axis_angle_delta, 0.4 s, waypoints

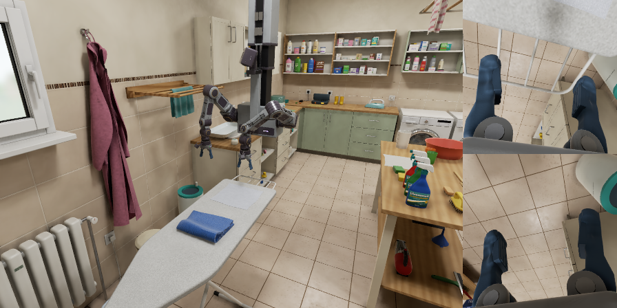R 259 -302 995, 0 0 -100, 0 -100 0, 72. L 311 25 995, 0 0 -100, 0 -100 0, 72. Base. Camera 1745 680 1664, -83 -44 -35, -46 89 -1

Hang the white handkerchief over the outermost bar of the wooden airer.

right position: 0.6 1.6 -0.2; rotation: 0.00 0.00 1.00 5.5
left position: 0.4 1.0 -0.2; rotation: 0.00 0.00 -1.00 6.0
